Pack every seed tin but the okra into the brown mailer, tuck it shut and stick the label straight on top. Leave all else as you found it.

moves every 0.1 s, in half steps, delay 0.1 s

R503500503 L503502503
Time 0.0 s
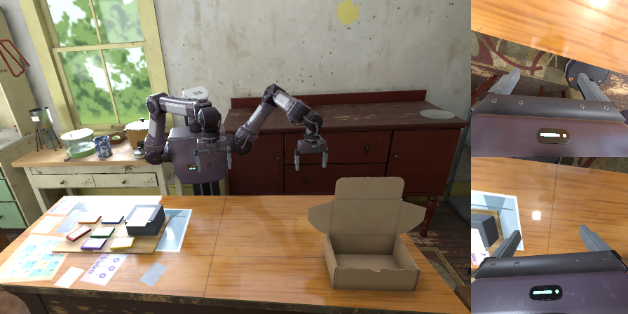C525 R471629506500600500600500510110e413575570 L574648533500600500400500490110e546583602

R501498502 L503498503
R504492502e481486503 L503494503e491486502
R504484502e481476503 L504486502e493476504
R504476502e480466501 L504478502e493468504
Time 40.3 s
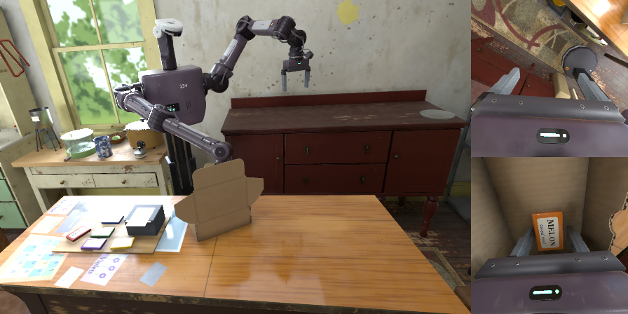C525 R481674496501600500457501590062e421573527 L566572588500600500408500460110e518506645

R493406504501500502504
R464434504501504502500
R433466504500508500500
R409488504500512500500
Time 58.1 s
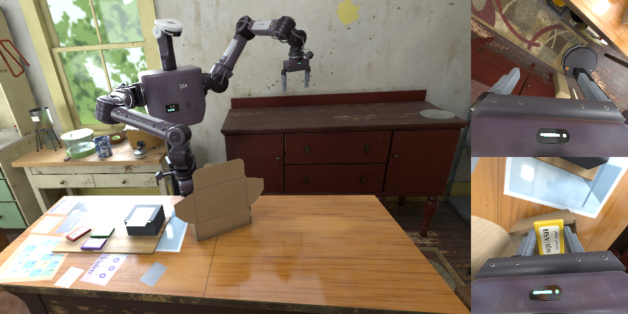C525 R448656483500600500469500595051e385561510 L566572588500600501408501460110e518506645

R604502543500488500500
R604502543500488500500
R604502543499490498500
R597502541499490498500
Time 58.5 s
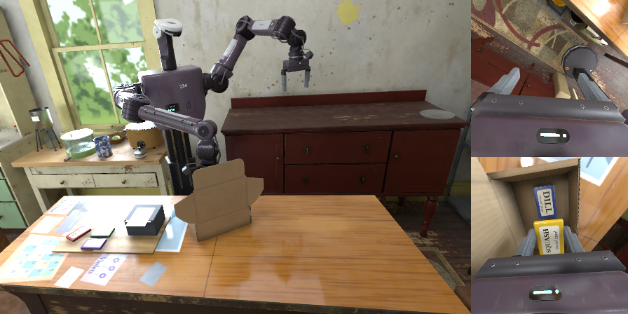C525 R471656493499600500460499592051e406563517 L566572588500600501408501460110e518506645

R560500525
R521500509
R502502499
R499502498
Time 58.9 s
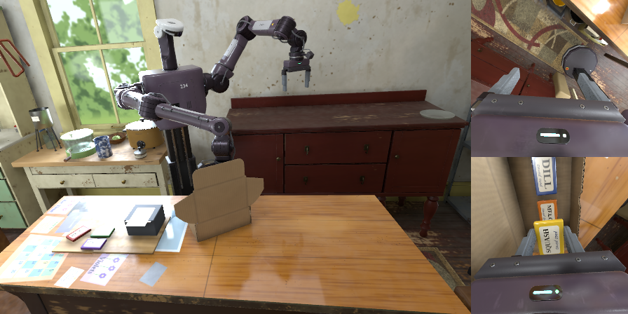C525 R481656497500600500457500590051e419566525 L566572588500600500408500460110e518506645

R500508500
R495534497
R489564493
R487578490e481534487
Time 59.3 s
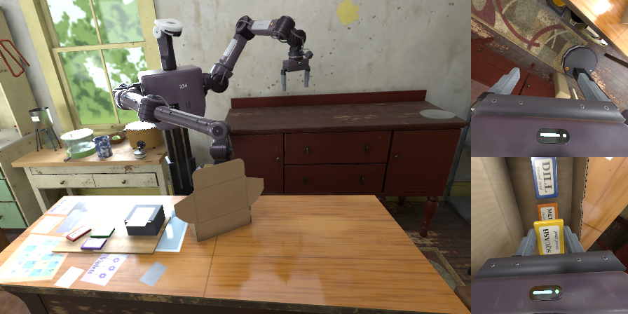C525 R480661496500600500457500590051e418567524 L566572588500600500408501460110e518506645

R487576490500498500500
R493562495
R498546501
R501526502
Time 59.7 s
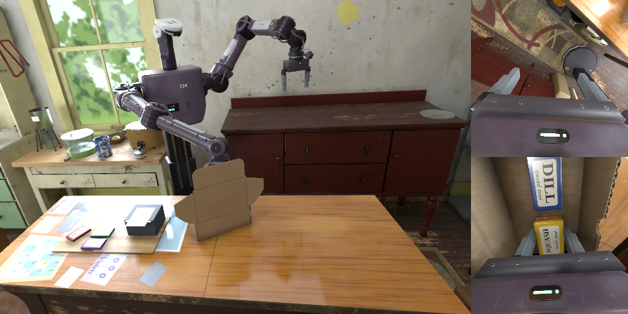C525 R477677495500600500456500590051e419577526 L566572588500600500408501460110e518506646

R503512500498500501511
hold
R501504502500500500500
hold
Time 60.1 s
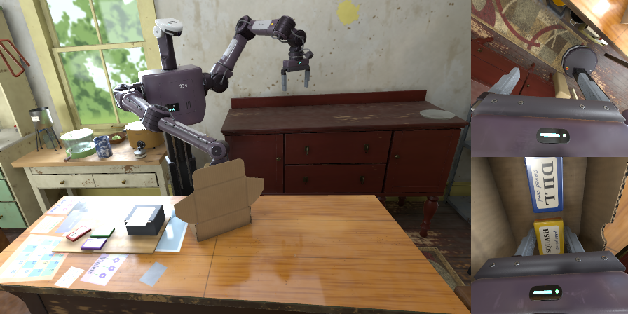C525 R477678495500600500457500590062e420578527 L566572588500600500408501460110e518506646

R503502500
hold
hold
R503454503
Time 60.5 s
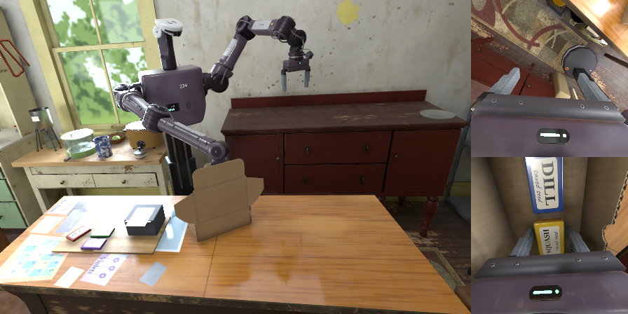C525 R477678494500600500457500590062e420578527 L566572588500600500408501460110e518506646

R501408502500500500504
R493396498
R477414501500498500500
R444448495500494500500
